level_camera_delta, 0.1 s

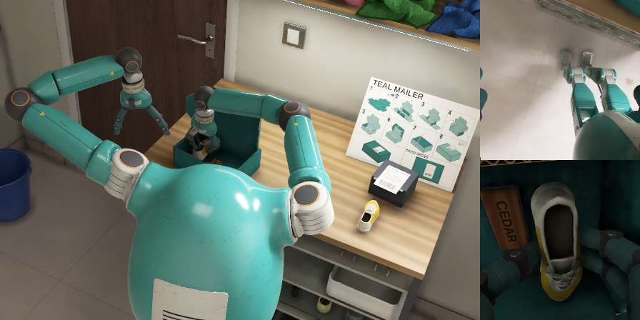R -47 1315 1628, -2 98 21, -83 -13 54, 30, tips 0 -23 145, 12 23 147, -12 25 146. L -225 1149 1491, 11 99 0, 98 -11 -17, 126, tips 0 75 145, 12 -74 147, -12 -74 147. Base. Camera 2261, 4 64 77, 100 -6 0

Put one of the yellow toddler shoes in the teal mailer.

R500523500500500501485t500512496i500490497m500491497 L500500499i500500500m500500500 B500500500
